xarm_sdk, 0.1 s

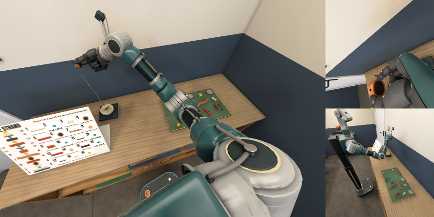R 664 82 421, 12 98 -15, 75 -19 -63, 18, tips 14 24 124, 16 70 125, 6 44 66, -10 42 58, -22 41 53. Base. Head -28 55. Camera 119 -35 688, 51 -27 -82, -46 -89 0
arm.set_servo_cartesian([663.8, 81.7, 420.6, -103.7, -49.3, 3.5])
arm.set_gripper_position(161)
arm.move_thumb(14.5, 24.1, 124.3)
arm.move_index(15.5, 70.1, 125.5)
arm.move_middle(6.1, 44.5, 65.6)
arm.move_ring(-10.1, 42.1, 58.3)
arm.move_little(-21.5, 40.9, 52.9)
base.move(0.0, 0.0, 0.0)
head.move(-27.6, 54.7)

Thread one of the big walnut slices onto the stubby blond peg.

arm.set_servo_cartesian([663.9, 82.2, 418.6, -103.6, -49.4, 3.2])
arm.set_gripper_position(28)
arm.move_thumb(15.5, 30.1, 123.3)
arm.move_index(16.2, 63.2, 124.2)
arm.move_middle(6.1, 44.4, 65.4)
arm.move_ring(-10.6, 42.4, 57.7)
arm.move_little(-21.1, 40.8, 52.8)
base.move(-0.1, -0.1, 0.0)
